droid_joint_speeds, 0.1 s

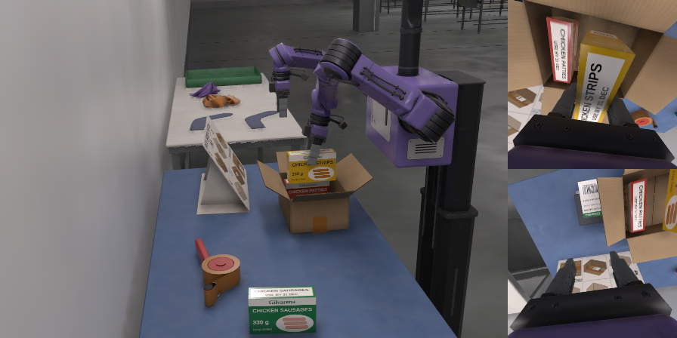R joints 124 83 72 121 -33 -127 84, 400 -350 320, 0 0 -100, 0 100 0, 63. L joints 127 -4 67 111 -54 -72 128, 339 -89 219, 24 2 -97, -3 100 1, 53. Torso joints 772. Base. Camera 635 1596 822, -6 -94 -35, -100 8 -4

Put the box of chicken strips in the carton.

[0.00, -0.01, 0.00, 0.00, 0.00, 0.00, 0.01, 0.33, 0.02, -0.02, -0.01, 0.01, -0.04, 0.03, 0.02, 0.54, 0.000, 0.000, 0.000, 0.00]
